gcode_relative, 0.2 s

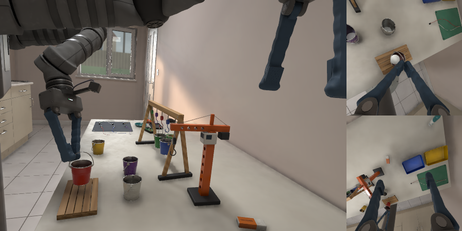R 451 -652 1120, 0 0 -100, -52 -85 0, 124. L 229 -268 910, 5 -50 -87, -75 -59 29, 0. Camera 151 -777 1114, 59 79 -18, 81 -58 8

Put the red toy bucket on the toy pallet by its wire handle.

T2 G91 G1 X-0.3 Y-1.1 Z-5.2 A0.0 B0.0 C0.0 S0.0
